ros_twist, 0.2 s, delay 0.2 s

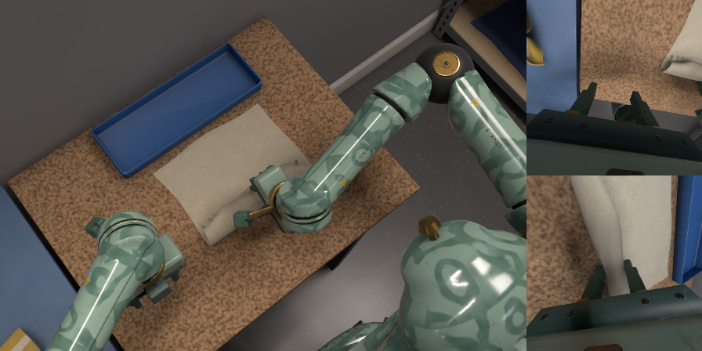R 488 3 31, 43 1 -90, 90 2 43, 36. L 441 257 133, -8 0 -100, 2 -100 0, 61. Base. Camera 232 274 1138, 24 -25 -94, -59 -81 6

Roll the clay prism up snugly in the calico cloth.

right_twist: {linear: {x: 0.037, y: -0.004, z: 0.010}, angular: {x: -0.05, y: 1.03, z: -0.03}}
right_gripper: {position: 0.029}
left_twist: {linear: {x: 0.000, y: 0.000, z: 0.000}, angular: {x: 0.00, y: 0.00, z: 0.00}}
left_gripper: {position: 0.061}
cmd_vel: {linear: {x: 0.000, y: 0.000}, angular: {z: 0.00}}
